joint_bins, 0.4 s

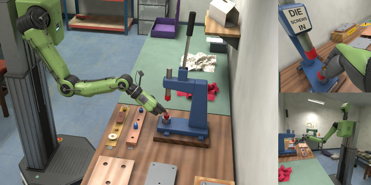R joints 28 12 79 -53 72, 715 -259 143, 60 40 -69, 56 -83 0, 1, tips 15 34 125, 16 56 126, 6 44 68, -10 41 60. Torso joints 744. Base. Camera 839 -1522 1053, -16 83 -54, 98 19 0

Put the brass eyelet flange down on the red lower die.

135 124 111 139 123 0 128 128 128 128 128 128 128 128 128 128 128 128 128 128 128 128
